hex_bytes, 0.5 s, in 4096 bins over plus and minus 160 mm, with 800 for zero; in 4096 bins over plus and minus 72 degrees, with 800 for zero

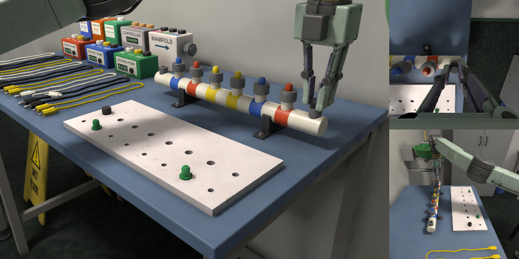R 204 205 556, 1 100 0, 71 -1 -70, 18. Base. Camera 1099, -1 43 90, 100 2 0

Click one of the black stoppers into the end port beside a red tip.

8057FF85A800800800EAA800800800
